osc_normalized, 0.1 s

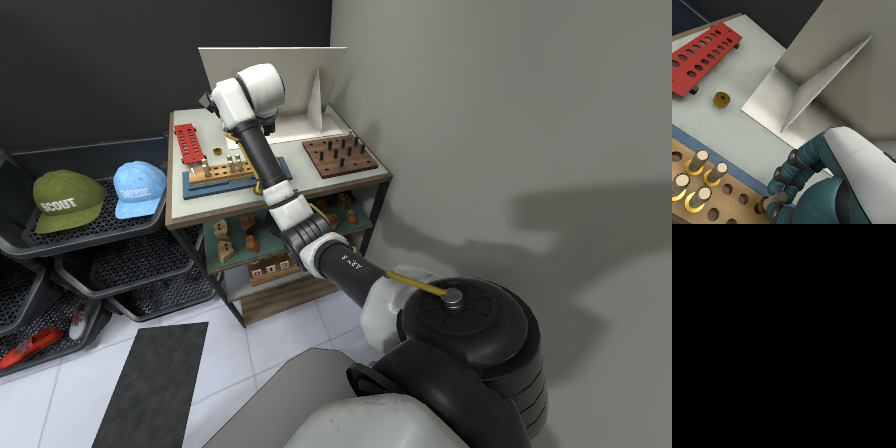R 644 -344 89, 5 -2 -100, 92 -38 5, 4, tips 15 37 124, 23 56 125, 6 56 125, -10 42 57, -22 41 53. Base. Head -46 45. Camera 110 -62 456, 40 -51 -76, -71 -70 9

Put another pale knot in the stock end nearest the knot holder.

[-0.002, -0.001, -0.013, 0.000, -0.009, -0.007, 1.00, 0.000, 0.000, 0.000, 0.000, 0.000, 0.000, 0.000, 0.000, 0.000, 0.000, 0.000, 0.000, 0.000, 0.000, 0.000, 0.000, 0.000, 0.000, 0.000, 0.000]
